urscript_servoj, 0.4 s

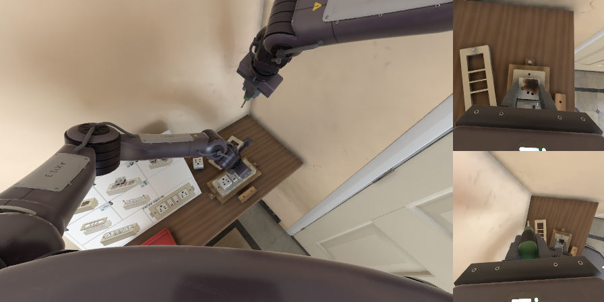R joints 126 13 -133 91 -41 10 -155, 620 -36 368, 43 14 -89, -47 -80 -36, 29. L joints 63 17 -104 73 -33 -20 -93, 520 -39 52, 29 -34 -90, -75 -66 0, 41. Torso joints 927. Base. Head 4 57. Camera 128 5 774, 55 4 -84, 7 -100 0
servoj([2.1938, 0.2195, -2.3134, 1.5910, -0.7200, 0.1752, -2.7032]) # right
rq_move(188) # right
servoj([1.0933, 0.2922, -1.8080, 1.2815, -0.5825, -0.3461, -1.6311]) # left
rq_move(161) # left
set_torso([0.927])
set_base([0.000, 0.000, 0.0000])
set_head([0.0696, 0.9874])

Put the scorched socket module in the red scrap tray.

servoj([2.1966, 0.2211, -2.3122, 1.5967, -0.7209, 0.1723, -2.7009]) # right
rq_move(255) # right
servoj([1.1054, 0.3025, -1.7996, 1.3078, -0.6006, -0.3542, -1.6187]) # left
rq_move(184) # left
set_base([0.000, 0.000, -0.0002])
